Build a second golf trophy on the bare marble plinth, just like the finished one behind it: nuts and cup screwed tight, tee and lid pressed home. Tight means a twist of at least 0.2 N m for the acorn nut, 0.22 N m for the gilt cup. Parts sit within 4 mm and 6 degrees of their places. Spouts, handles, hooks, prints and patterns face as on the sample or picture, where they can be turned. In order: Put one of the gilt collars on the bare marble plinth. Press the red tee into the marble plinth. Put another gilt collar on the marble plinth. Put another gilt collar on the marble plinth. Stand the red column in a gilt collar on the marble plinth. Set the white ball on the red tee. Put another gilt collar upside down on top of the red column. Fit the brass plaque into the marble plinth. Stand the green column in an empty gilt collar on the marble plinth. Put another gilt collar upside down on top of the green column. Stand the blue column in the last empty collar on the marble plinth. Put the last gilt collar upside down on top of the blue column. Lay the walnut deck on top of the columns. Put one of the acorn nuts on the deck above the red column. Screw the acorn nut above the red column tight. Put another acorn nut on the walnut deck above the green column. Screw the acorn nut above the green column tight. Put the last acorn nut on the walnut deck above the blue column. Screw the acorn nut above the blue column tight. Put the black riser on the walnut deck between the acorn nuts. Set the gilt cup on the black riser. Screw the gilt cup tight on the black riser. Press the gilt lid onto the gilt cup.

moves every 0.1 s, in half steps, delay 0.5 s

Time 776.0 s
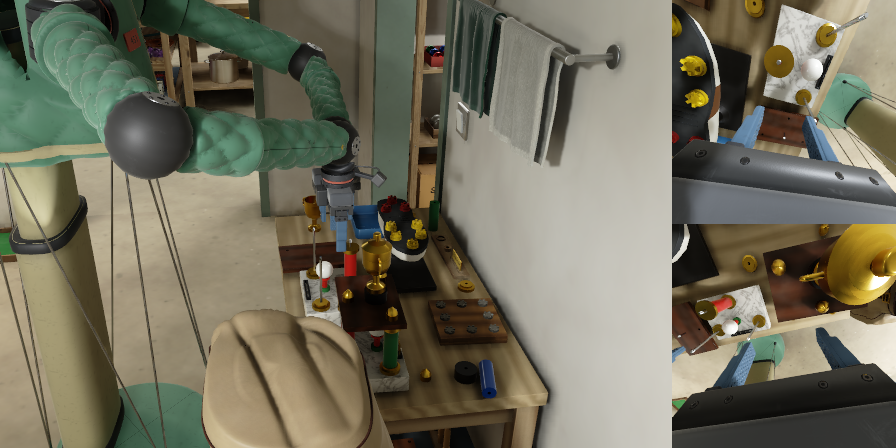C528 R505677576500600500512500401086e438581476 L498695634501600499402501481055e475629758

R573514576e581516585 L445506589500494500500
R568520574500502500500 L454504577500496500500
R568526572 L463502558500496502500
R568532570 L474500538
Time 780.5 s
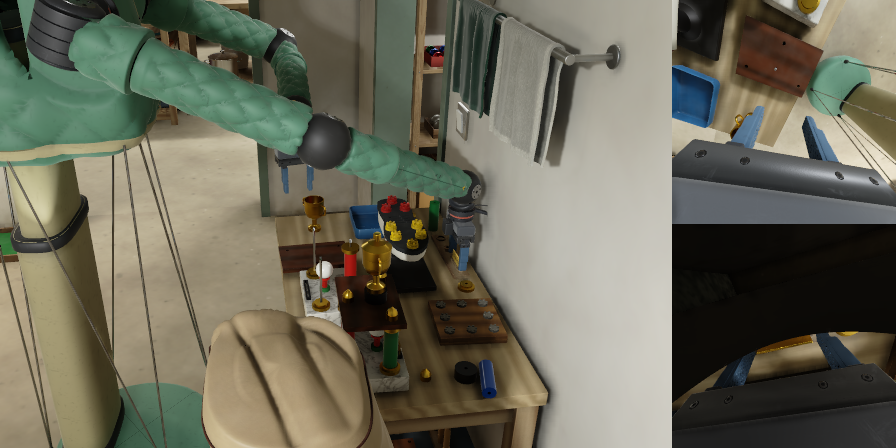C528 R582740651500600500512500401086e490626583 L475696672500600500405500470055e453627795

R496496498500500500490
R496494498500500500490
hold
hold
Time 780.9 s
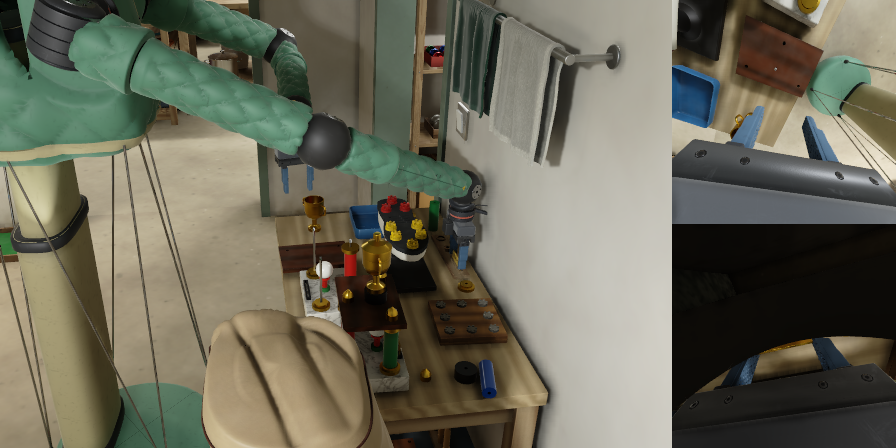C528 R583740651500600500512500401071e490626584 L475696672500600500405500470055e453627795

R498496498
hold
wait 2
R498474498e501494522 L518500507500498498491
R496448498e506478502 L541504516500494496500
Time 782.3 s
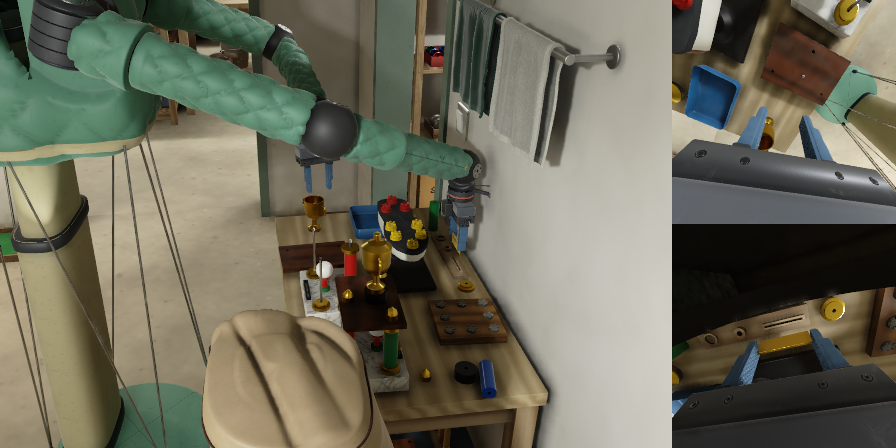C528 R579721651500600500512500401071e494613570 L494699680503600497408502461046e451625799

R421420479e489462443 L599512540491476490500
R420424477e487466445 L599514540489478491500
R418430475500498502500e485472449 L596514538490478493500
R416430473e483472449 L599514540490478493500
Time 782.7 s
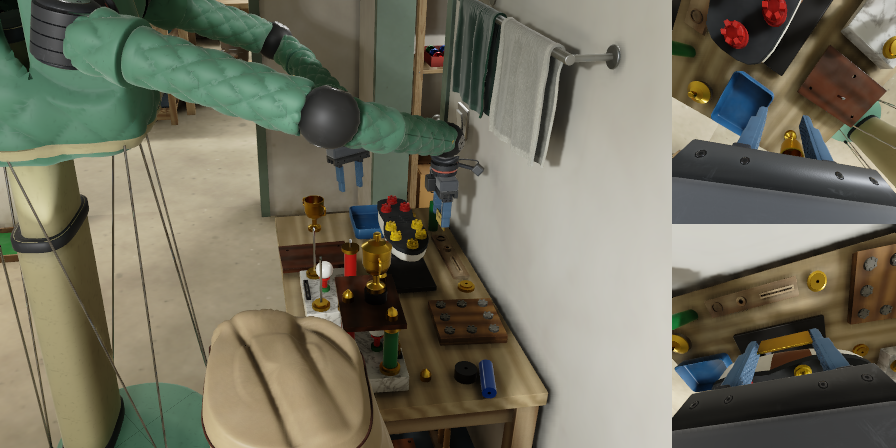C528 R565702648500600500512500401071e493601552 L516703690510599492415504447046e449624801

R412434471e481472449 L598516538492480492500
R410440469e479474449 L596518538492482492500
R406446465e477480451 L598520536492484494500
R408454463e475486453 L588524533494486496500
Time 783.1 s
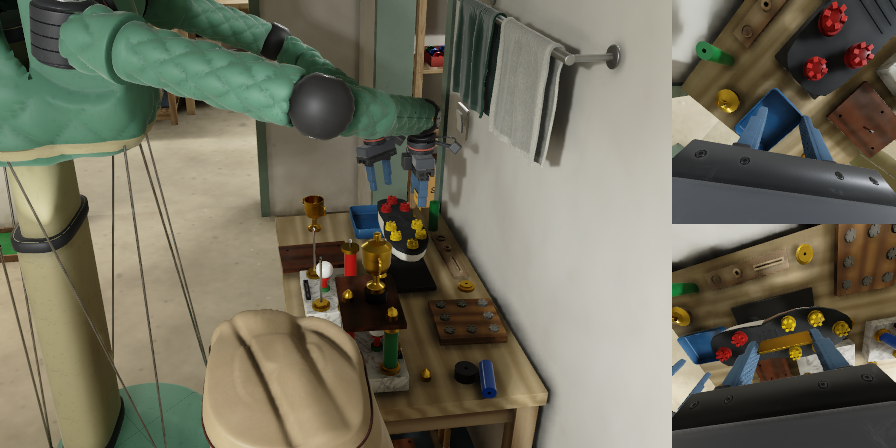C528 R549686643500600500512500401071e489592537 L538706699516598487426504433046e449625801

R401460460e471488450 L570522524496490496500
R401470458e469490450 L539518510498494496500
R399484456e467496450 L518512501
R399500454 L508506498500498498500
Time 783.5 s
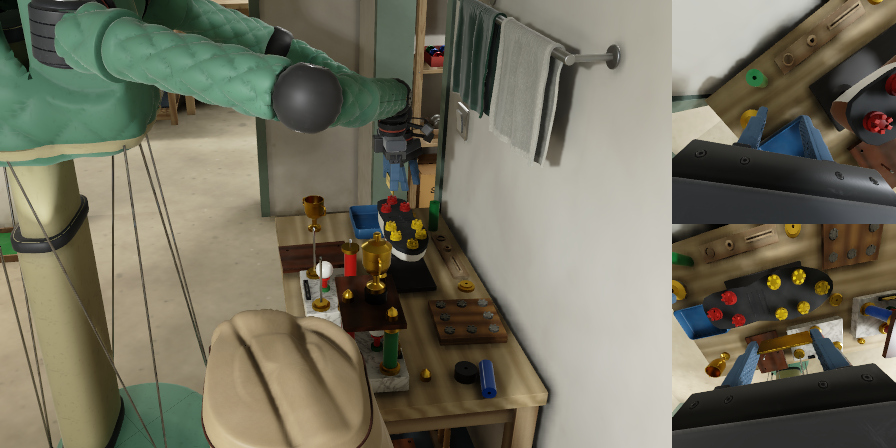C528 R532675638501600500513500401071e485586527 L558710707522596484435502424046e451627797

R403522454
R413540455
R425560456e470530470
R440574461
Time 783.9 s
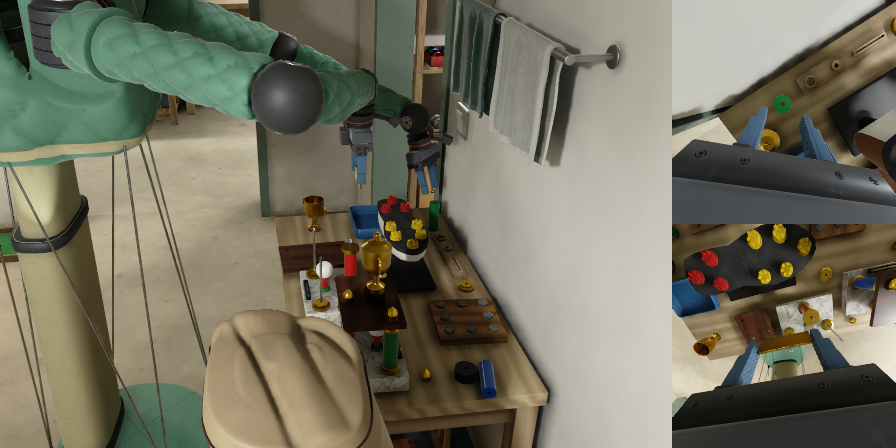C528 R509668629500600500513500401071e475581511 L571716711525595482440500420046e456630790

R450590467
R464594472
R477598477e492548502
R483602481e497548510
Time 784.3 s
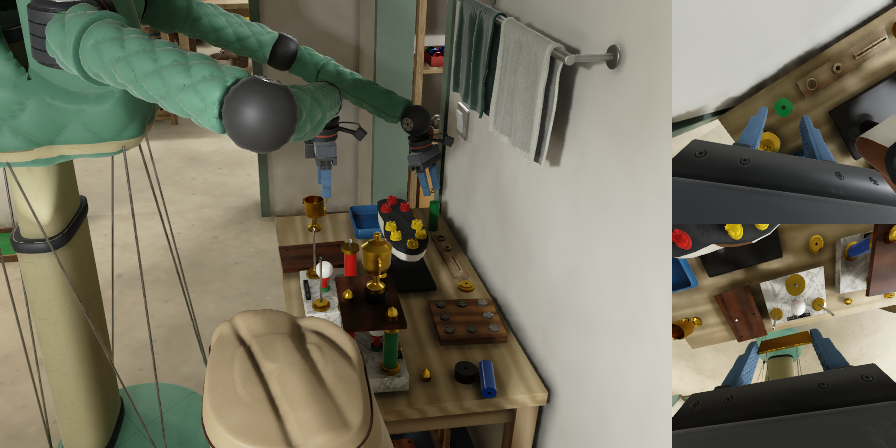C528 R490676619500600500513500401071e467586501 L572716711525595482441501419046e456630790

R491602484e501550518
R497600488
R502582494
R502568496
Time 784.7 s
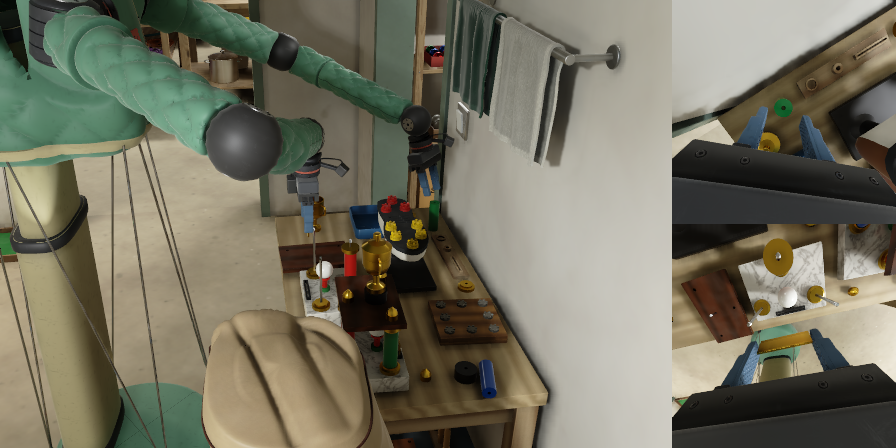C528 R482697613499600500513500401071e462596498 L572716711525595482441501419046e456630790

R502542498
R502522500
R500508500
hold
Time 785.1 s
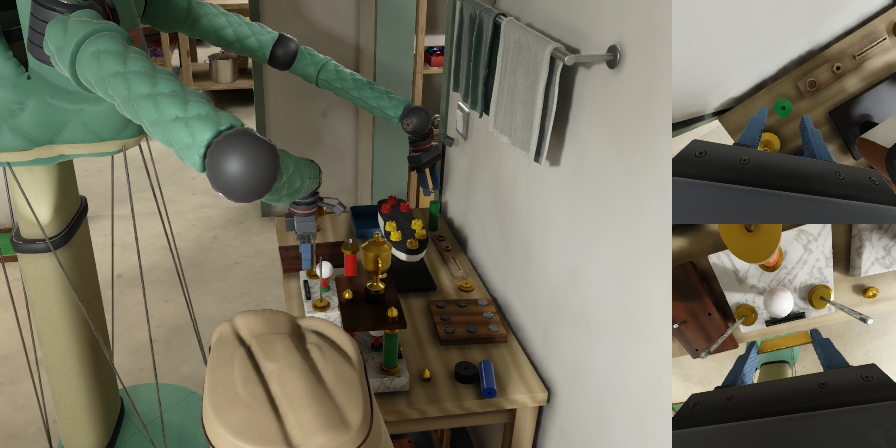C528 R482719610499600500513500401071e461606500 L572716711525595482441501419046e456630790

hold
hold
hold
L498496502
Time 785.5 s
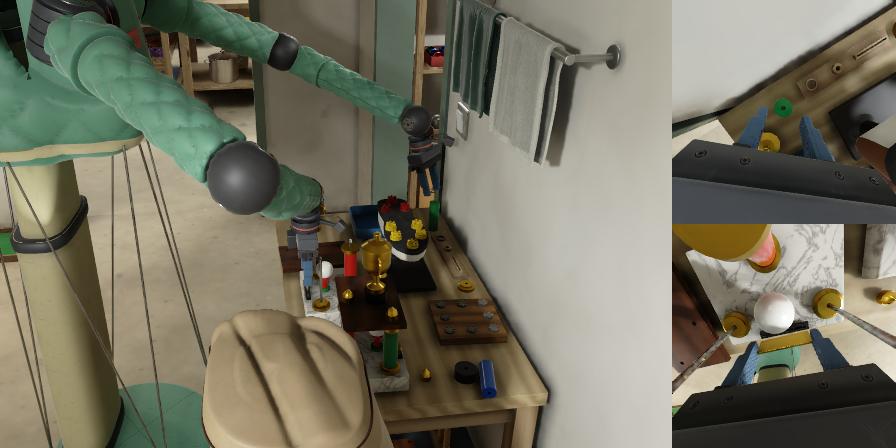C528 R483726610500600500513500401071e461610501 L572716711525595482441501419046e456630790

hold
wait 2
R498506502506500492500e500504502
R498512502511500483500
R496512500511498481500
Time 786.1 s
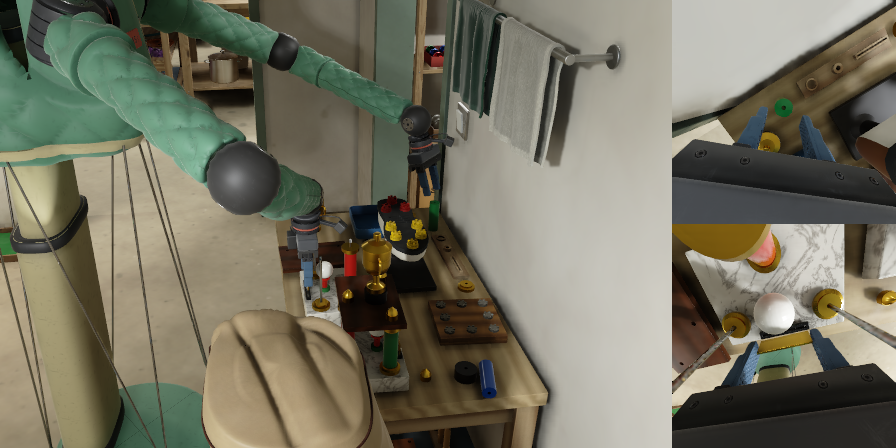C528 R483726610500600500513500401071e461610501 L572716711525595482441501419046e456630790

R496510498509500483500
R496506500505500490500
R498504500
R496502500
R494500500
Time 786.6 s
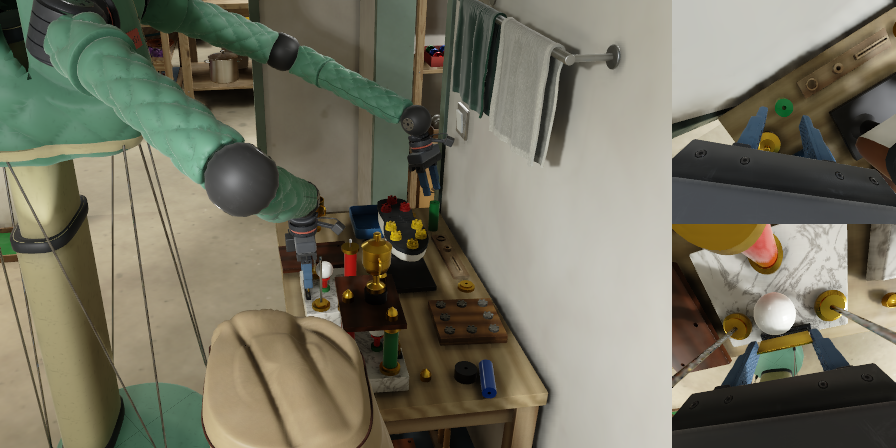C528 R483728610507600505513504401071e457612499 L572716711525595482441500419046e456630790

R494500500498500504500
R496500498496500506500
R498500496495500510500
R500500496493500512500
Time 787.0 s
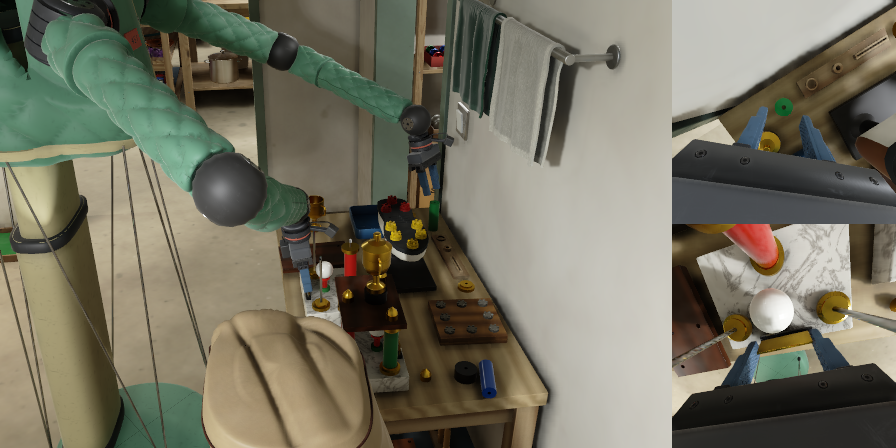C528 R482730610513599508514506401071e455614497 L572716711525595482441501419046e456630790

R500502500491500513500
R502502500491500513500
R500502500e523496525
R498502500
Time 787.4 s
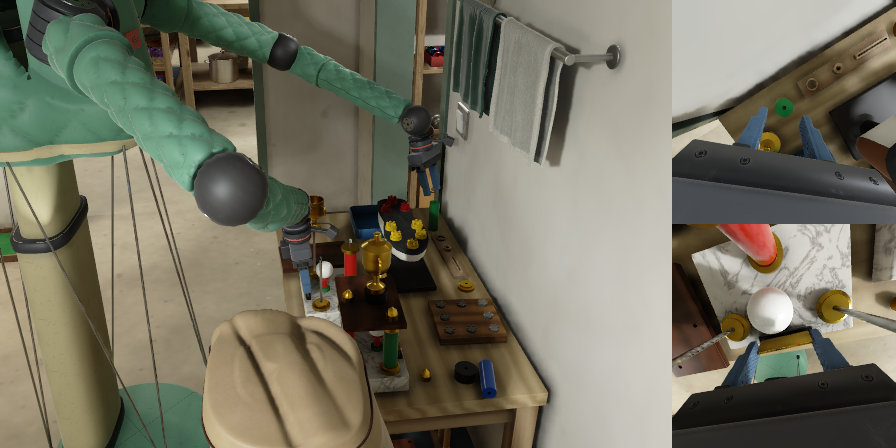C528 R482730610510599506513505401071e457613499 L572716711525595482441501419046e456630790

hold
R498500500500500500500
hold
hold
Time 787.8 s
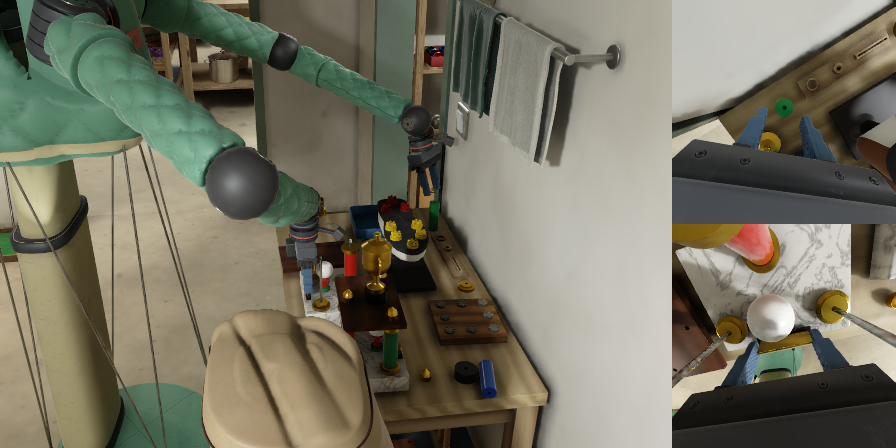C528 R483731610500600501512501401071e461612502 L572716711525595482441501419046e456630790

R498498500 L502514498
R498502500 L504532496498500500500
L506540494
R498500500 L508538492
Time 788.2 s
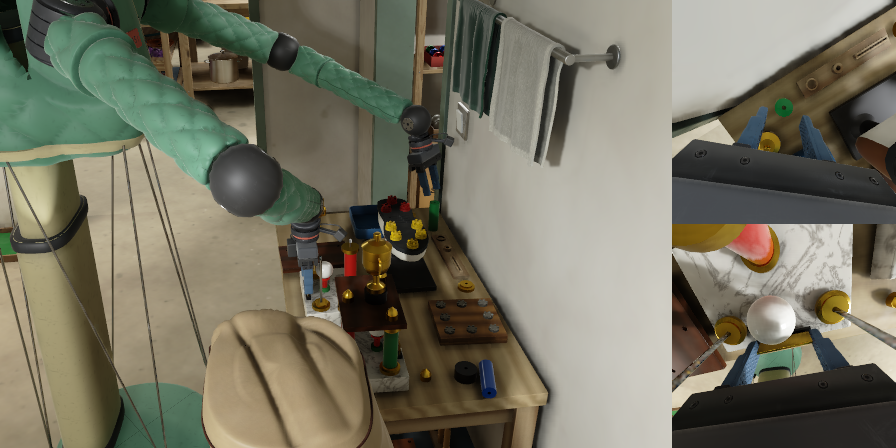C528 R483731610500600500512500401071e461612503 L572716711525595482441501419046e456630790

L508532494
L504520496e518510469
L502510498
L500504500
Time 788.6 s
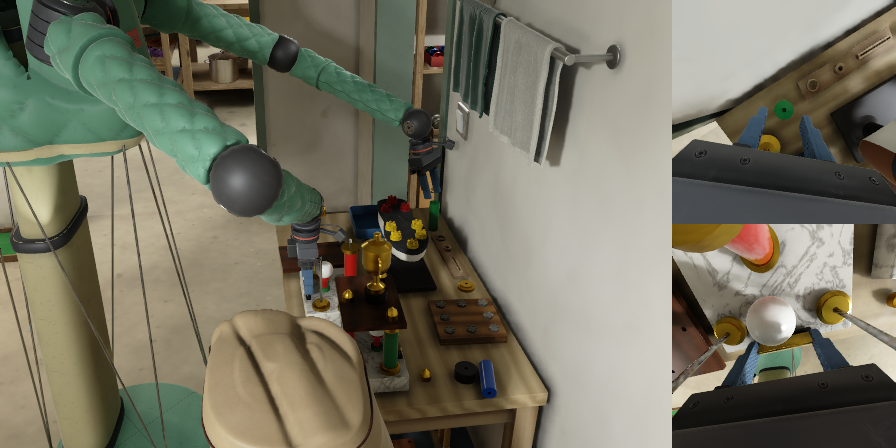C528 R483732610500600500512500401071e461612503 L573721710525595482441500419046e456633787

L498502500
L498498500
hold
R498498500498500500510 L498496502500500500460
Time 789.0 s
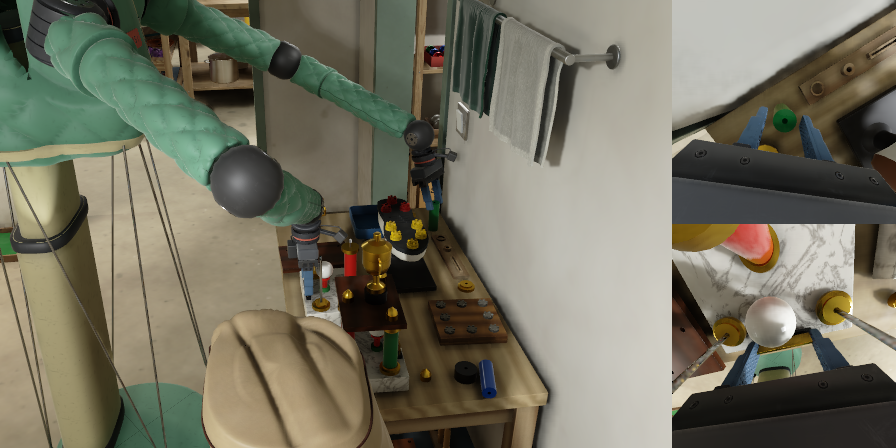C528 R483732610500600500512500401071e461613503 L574727709525595481441500419046e458635784

R498498500498500500508 L498496500500500500460
L498496500500500500460
L498496500500500500461
hold
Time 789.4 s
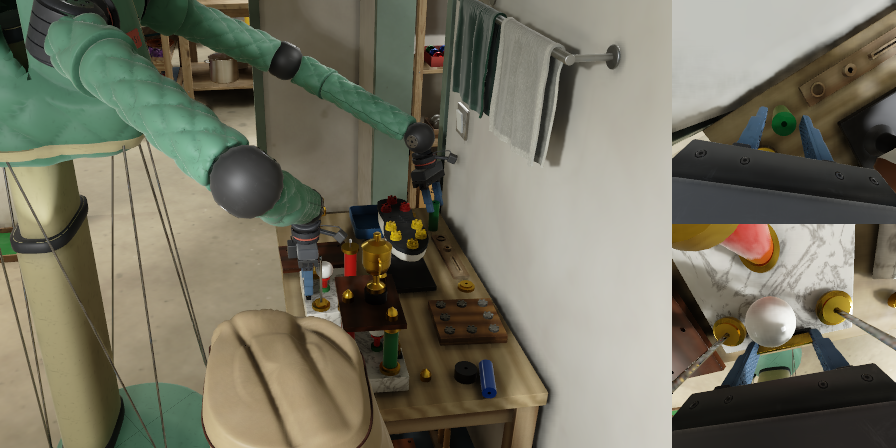C528 R483732610500600501512501401071e461613503 L575729709525595481441500419046e458635783

hold
hold
hold
hold
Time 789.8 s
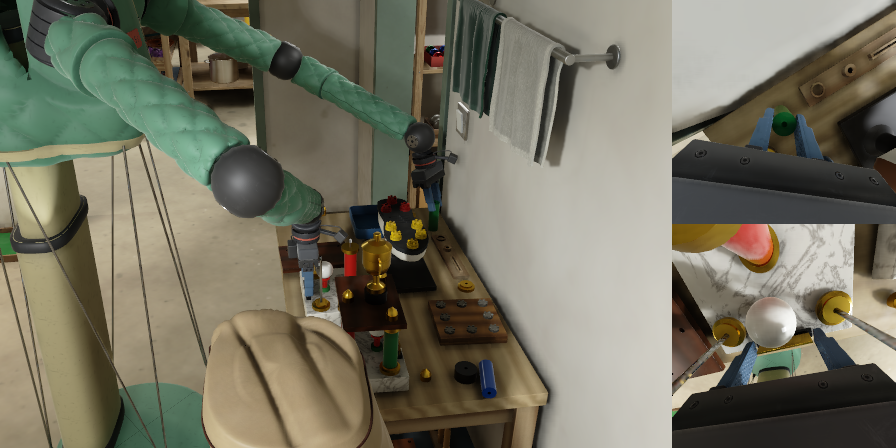C528 R483732610500600500512500401079e462613503 L575728709525595481441500419029e458635783

hold
hold
hold
hold
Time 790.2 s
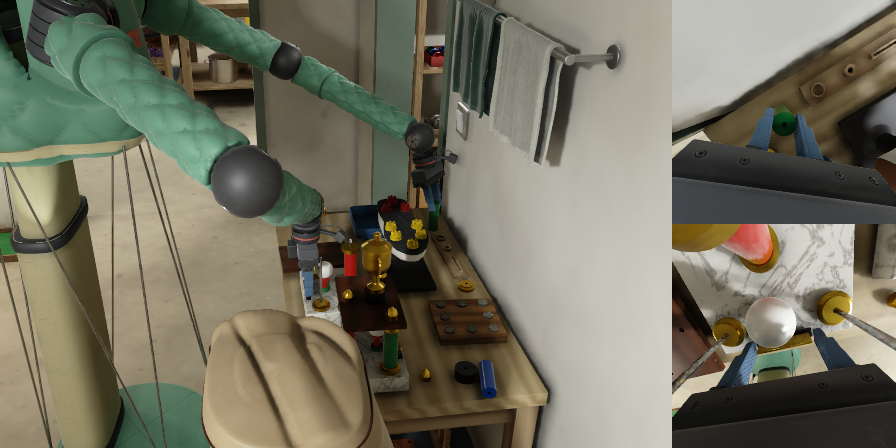C528 R483732610500600500512500401079e462613503 L575728709525595481441500419029e458635783

hold
R496476500 L496478500
R496448500 L494460500
R498420500e503460486 L480446499
R500402502500500500481e505450486 L460442494
R510406505e508454492 L439438490
R525418511500504500500e512464501 L423440483
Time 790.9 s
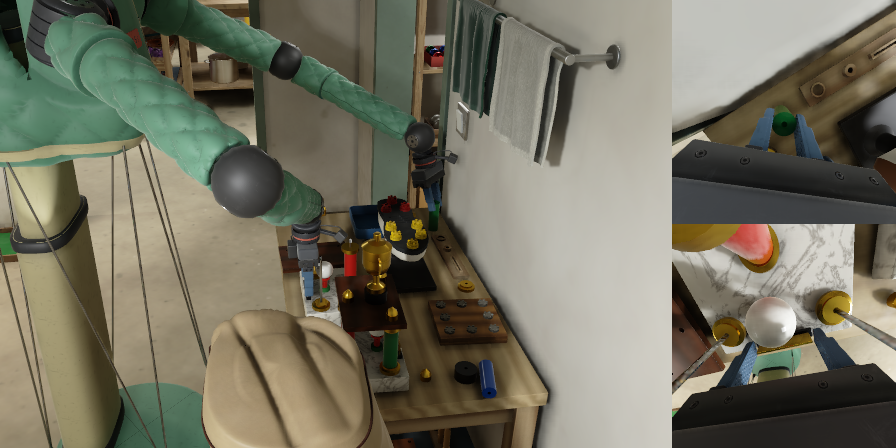C528 R483732610500600500512500401079e461612503 L575728709525595481441500419029e458635783

R549428511500508500500e519466509 L414444477500502500500
R575430510500512500500e525462517 L412446471
R588440505500514500500 L416450465
R596446500500516500500 L415452457
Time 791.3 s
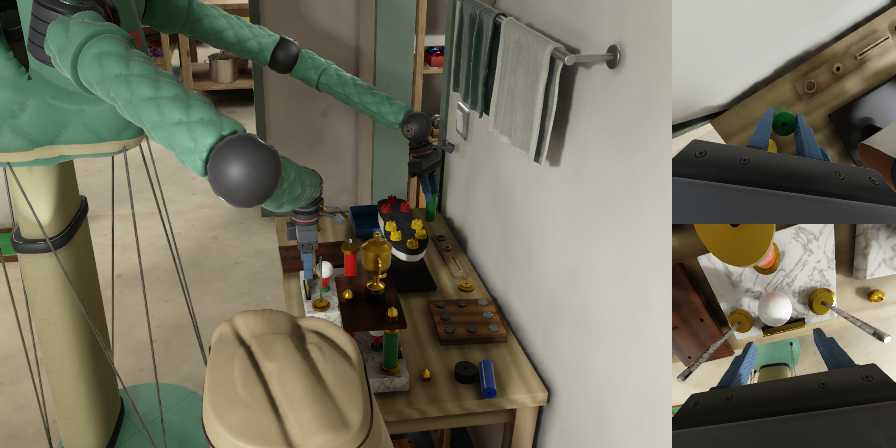C528 R483714610500600500512500401064e461602499 L569717708525595482441500419029e454630792

R600454494500518500500 L415452451
R600462492500520500500e526484527 L419454447e500496502
R606472492500522498500e530488534 L418456441e508498496
R606484494500522498500e532498540 L424460438500502502500e513502487
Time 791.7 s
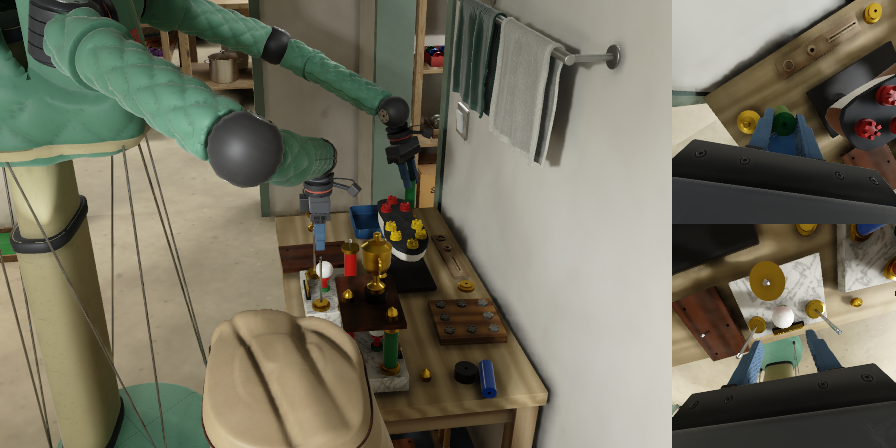C528 R493701611500600500507500400060e463596499 L553706704526595482440501420029e449627799

R606498494500522500500e535508546 L426462432e517508481
R608506496500522500500e537514554 L428462428e521510475
R606518502500522498500e540524562 L432466426e526514466
R601530506500522498500e542532570 L435470424e530516460
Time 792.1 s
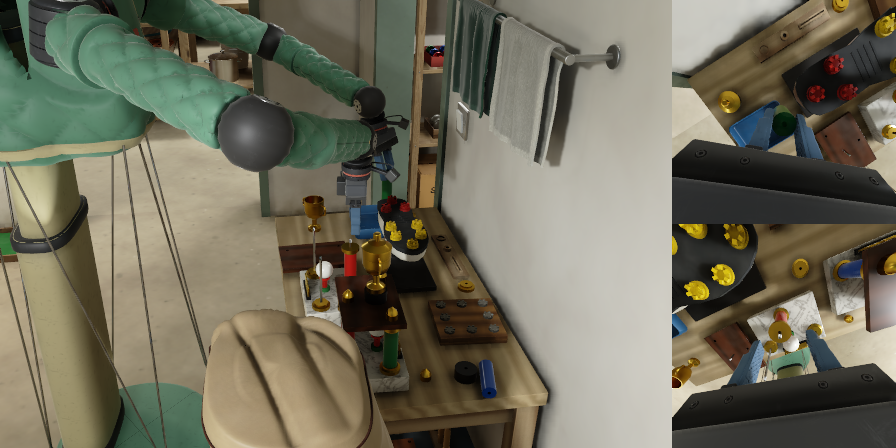C528 R518690610500600500491500400060e468590503 L533695692525595482440500420029e445625804

R595544512500524498500e543540580 L435472420e533520454
R589552519500522498500e543546588 L437472418e537522446
R584562525498520498500e542554596 L441474413e541524440
R574568530498520498500e538560602 L445478413e542524433
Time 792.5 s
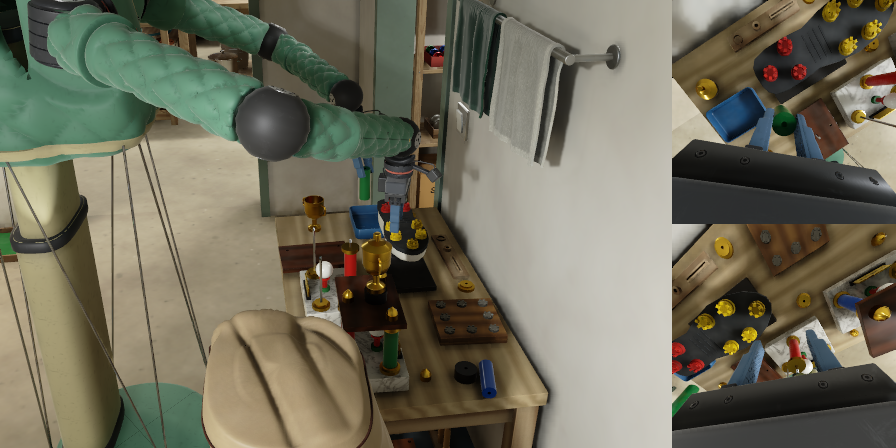C528 R539690609499600500477500403060e473591510 L519688680525595482440500420029e447626802

R566576538500520498500e535564610 L445480409500502500500e542524425
R558582541500518498500e529568616 L451484411e539524422
R551586543500516496500e521572623 L453490411e537526420
R543584546500514496500 L457494416e531526422
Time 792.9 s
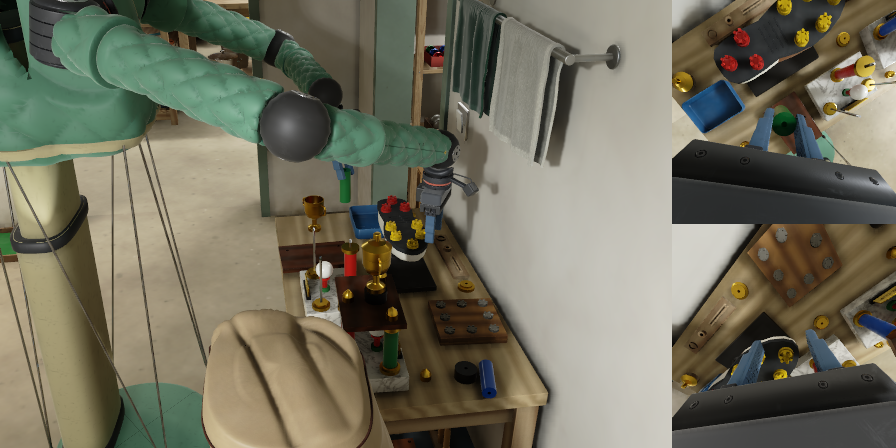C528 R563701612499600500459500409060e483599528 L504682661525595482440500420029e456631790

R528572540498510498500 L468498438e523518441
R516558531 L482502461
R507538520500502498500 L491504481
R499522510 L493506490
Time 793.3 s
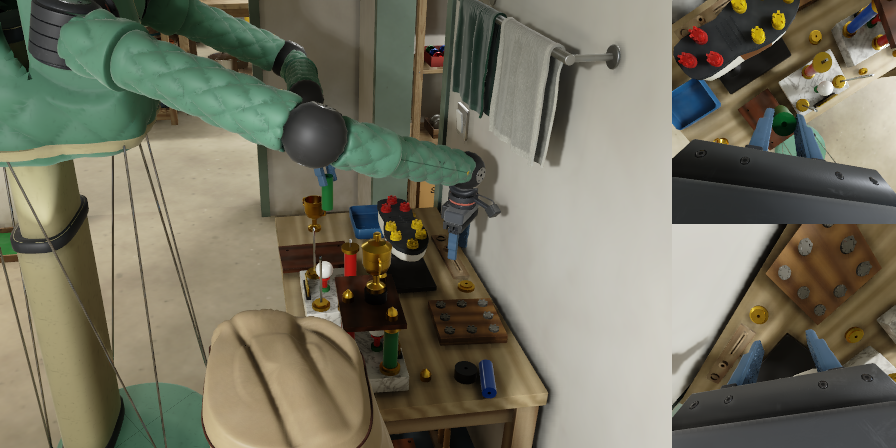C528 R578718619499600500446500416060e489611548 L493679641524595482439500421029e464636773

R498504504
hold
hold
hold
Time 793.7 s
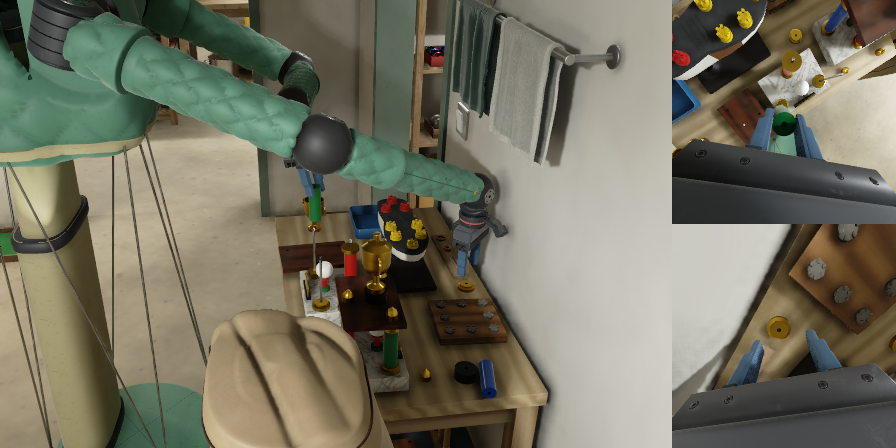C528 R585732626499600500441499419060e490619562 L488679629524595482439500421029e467639764

L498500502
L496504500
L496508500
L496508500
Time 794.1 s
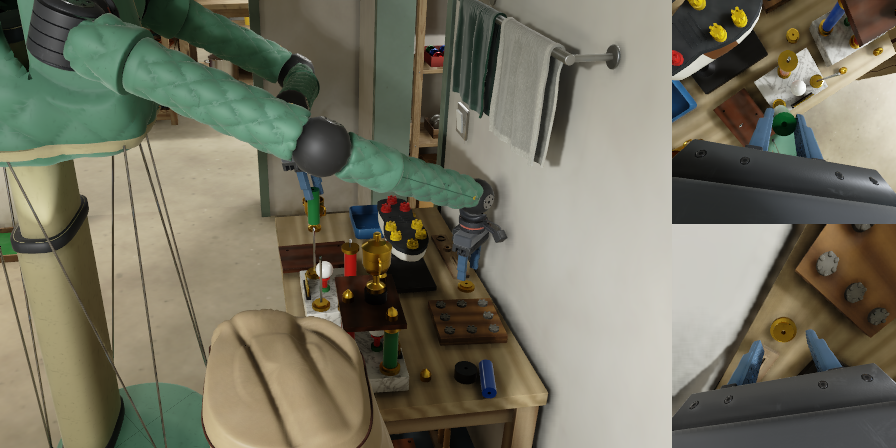C528 R585735627500600500441500419060e490621564 L488680628524595481439500421029e467640763

L496508500
L496508500
L498508500
L498508500
L496510502
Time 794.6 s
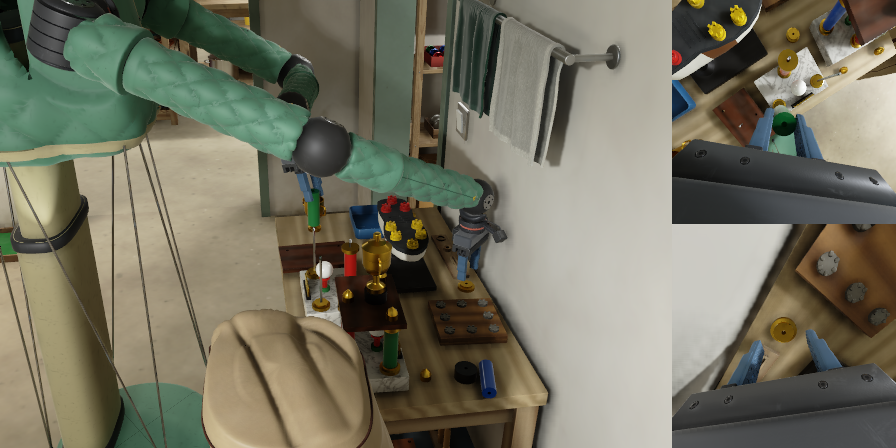C528 R585735628500600500441500419060e490621564 L488682628524595481439500421029e466641763

L496508500
L498508500
L498506500
R496496500 L498496500
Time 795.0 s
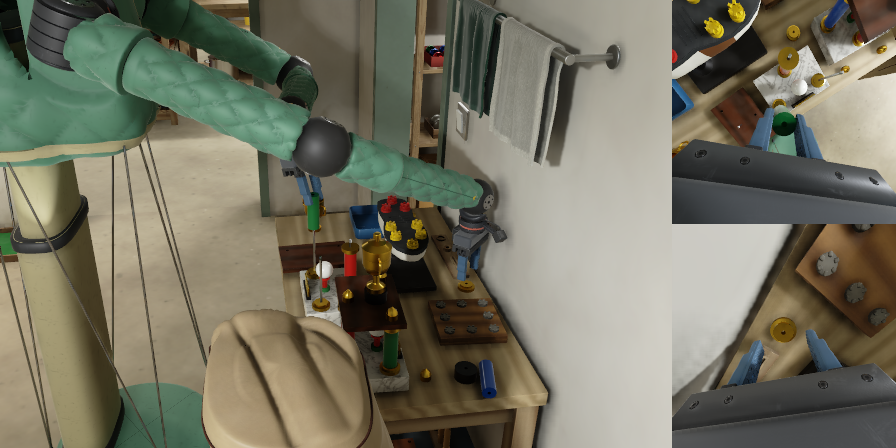C528 R585735627500600500441500419060e490621564 L488684628524595481439500421029e466642763

hold
hold
hold
hold
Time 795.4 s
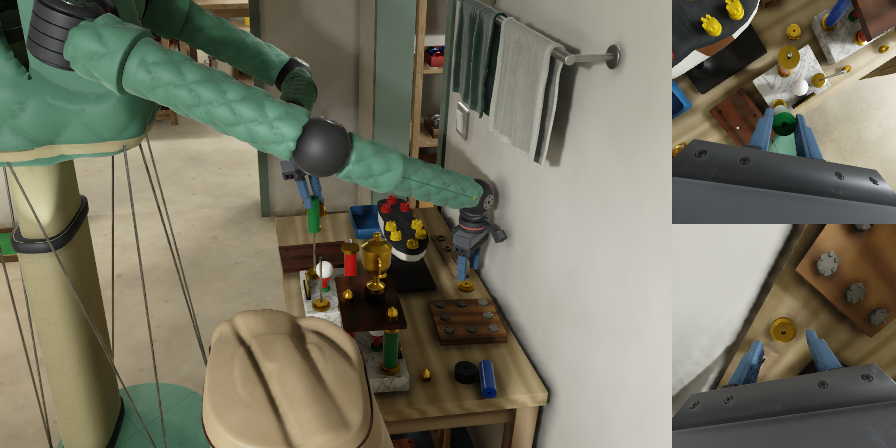C528 R585735628500600500441500419060e490621564 L487686628524595481439500421029e465642763

hold
L496496504
L496498506
L496500504500500500500
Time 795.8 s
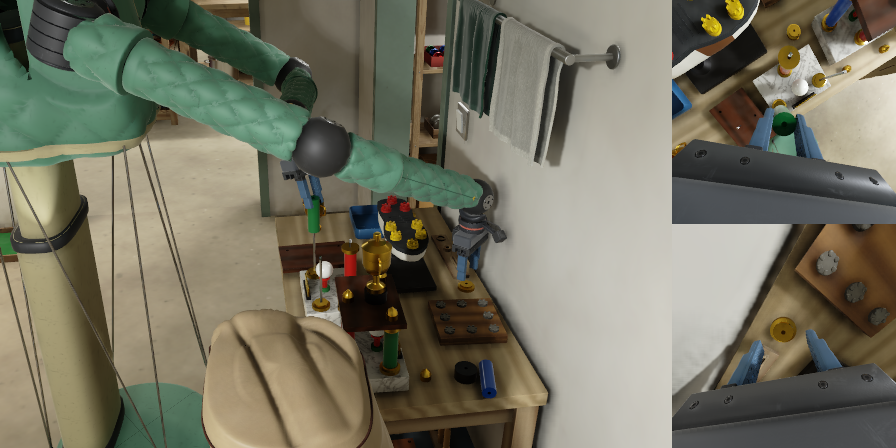C528 R585735628500600500441500419060e490621564 L488686628524595481439500421029e465642763

L494500500
L496498498
L498498496
L500498498
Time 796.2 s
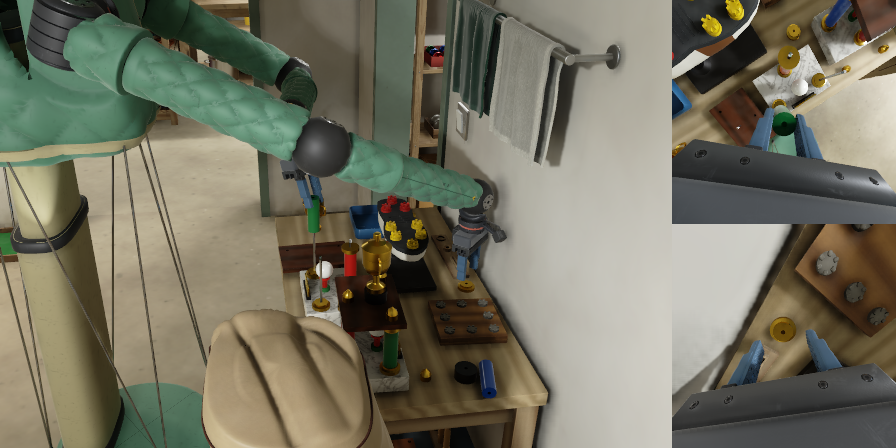C528 R585735627500600500441500419060e490621564 L487686628524595480439499421029e465642764

L502498502
L500500504
L496500502
L494500502
